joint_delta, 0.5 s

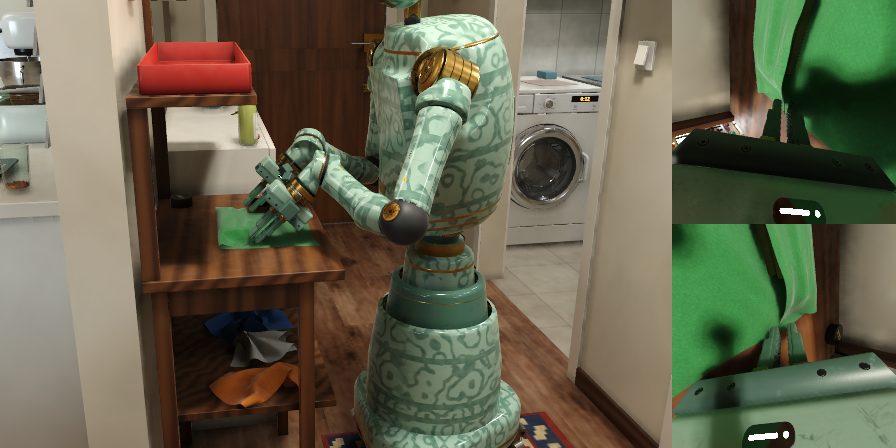R joints 10 8 -33 123 133 94 95, 471 -110 806, 72 1 -69, 69 -1 72, 11. L joints 35 33 -63 124 26 -103 10, 473 127 805, 73 0 -69, -69 0 -73, 9. Torso joints 270. Base. Camera 572 1622 1324, -17 -93 -31, -98 18 0

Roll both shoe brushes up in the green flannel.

R511486487546450692395499 L467479543549616386513504 B500500500
